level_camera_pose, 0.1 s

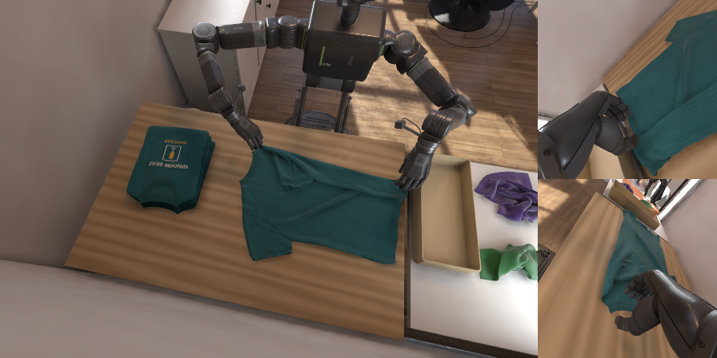R -82 977 610, 1 100 0, 85 0 -53, 44, tips 15 18 124, 21 76 125, 4 76 125, -12 77 121, -28 79 109. L 457 898 400, 1 100 3, 34 -3 94, 36, tips 15 -22 124, 21 -72 126, 4 -72 125, -12 -73 122, -27 -75 109. Base. Camera 1070, -1 92 40, 100 1 0
R479744402501600500585500447044t500500500i500500500m500500500r500500500l500500500 L614725350501600503534497594036t500500500i500500500m500500500r500500500l500500500 B500500500

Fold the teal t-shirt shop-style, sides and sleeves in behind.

R479745402501600500587500450032t500507500i500495500m500495500r500495500l500493500
